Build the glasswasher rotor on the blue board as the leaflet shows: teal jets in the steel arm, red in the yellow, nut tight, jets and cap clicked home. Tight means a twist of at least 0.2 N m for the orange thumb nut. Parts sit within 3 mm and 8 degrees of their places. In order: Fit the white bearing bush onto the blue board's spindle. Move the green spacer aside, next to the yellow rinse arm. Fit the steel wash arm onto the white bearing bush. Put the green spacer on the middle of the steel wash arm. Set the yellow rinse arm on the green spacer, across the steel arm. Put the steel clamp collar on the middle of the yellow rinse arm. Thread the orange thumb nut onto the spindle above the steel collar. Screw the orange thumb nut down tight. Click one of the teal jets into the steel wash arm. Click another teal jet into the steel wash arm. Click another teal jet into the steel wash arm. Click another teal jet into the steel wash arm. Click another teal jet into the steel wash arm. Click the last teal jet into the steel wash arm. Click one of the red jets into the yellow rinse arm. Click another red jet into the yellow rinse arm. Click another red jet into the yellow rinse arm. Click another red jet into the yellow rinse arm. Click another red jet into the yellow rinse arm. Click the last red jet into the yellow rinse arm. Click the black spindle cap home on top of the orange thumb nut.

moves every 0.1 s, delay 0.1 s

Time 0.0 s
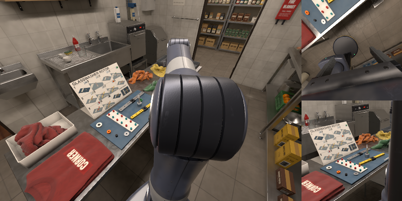C540 R523596360501600499580500560110e511530278 E463540

hold
B501497501
B502491504
B505482508
B507472512
B510463515
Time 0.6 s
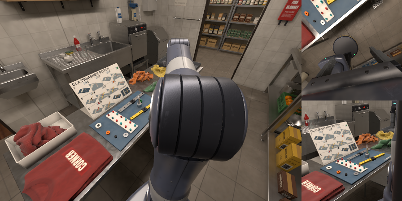C540 R523596360501600500580499560110e511530278 E463540

B512456518
B514449522
B515444524
B517440526
B518437527
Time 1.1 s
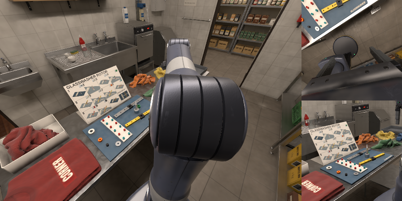C540 R523596360501600500580500560110e510530278 E463540

B518435528
B519433529
B518434528
B517438526
B517441525
